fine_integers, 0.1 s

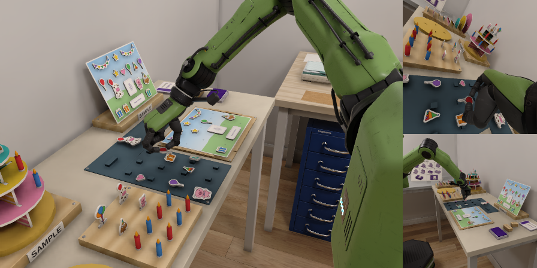R 504 -334 44, 6 -1 -100, 74 68 4, 8, tips 18 30 107, 18 62 109, 6 44 64, -10 42 57. Base. Camera 230 346 522, 21 -84 -51, -97 -24 -1
50426,-33364,4405,12407,28233,302,780,1776,3039,10679,1820,6187,10853,645,4450,6439,-976,4226,5712,0,0,0

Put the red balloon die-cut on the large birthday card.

49995,-37503,3851,11442,28842,725,0,1724,3329,10475,1879,5745,10651,646,4459,6441,-971,4148,5784,-3,0,3
